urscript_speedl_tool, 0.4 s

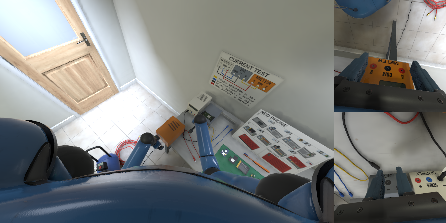R 255 838 388, 21 93 29, -80 0 60, 28. L -73 842 241, 19 97 18, -70 0 71, 94. Base. Camera 906, 0 85 53, 100 0 0

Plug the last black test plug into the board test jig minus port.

speedl(in_tool([0.035, -0.089, -0.014, -0.03, -0.01, -0.08]), a=5) # right
rq_move(178) # right
speedl(in_tool([0.000, 0.000, 0.000, 0.00, 0.00, 0.00]), a=5) # left
rq_move(0) # left
set_base([0.000, 0.000, 0.000])
